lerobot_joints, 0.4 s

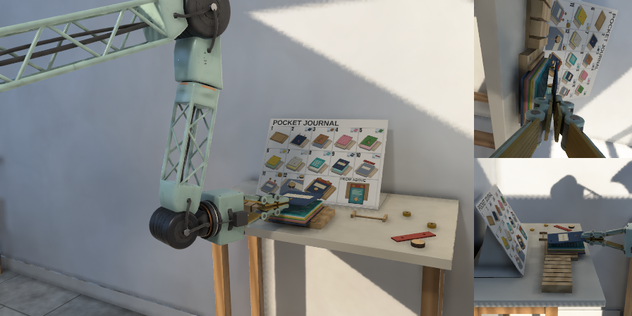R joints 18 70 127 2 -103 -91, 852 -281 78, 94 -34 -7, 8 0 100, 3. Torso joints 158. Base. Camera -139 -732 423, 85 50 -19, 50 -87 -4
{"j1.pos": 18.3, "j2.pos": 70.0, "j3.pos": 126.9, "j4.pos": 1.6, "j5.pos": -102.7, "j6.pos": -91.2, "grip.pos": 2, "t1.pos": 157.5, "forward.pos": 0.0, "left.pos": 0.0, "turn_left.pos": 0.0}

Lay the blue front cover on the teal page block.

{"j1.pos": 18.2, "j2.pos": 71.0, "j3.pos": 126.2, "j4.pos": 1.7, "j5.pos": -103.6, "j6.pos": -91.3, "grip.pos": 0, "t1.pos": 157.5, "forward.pos": -0.1, "left.pos": 0.0, "turn_left.pos": 0.0}
